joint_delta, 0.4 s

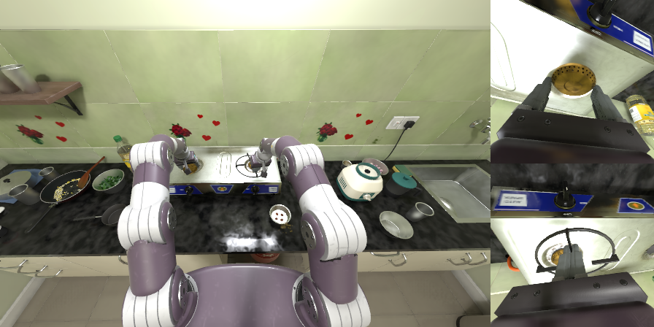R joints -11 37 29 61 -166 -35 166, 606 -52 204, 28 20 -94, -27 96 12, 3. L joints 11 50 10 69 0 29 1, 641 306 195, 36 7 -93, -21 98 0, 76. Torso joints 791. Base. Head 0 46. Camera 22 1 848, 70 0 -72, 0 -100 0

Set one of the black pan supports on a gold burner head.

R515700144684505559487497 L497667454227503645498490 T510 B500500500 E499500
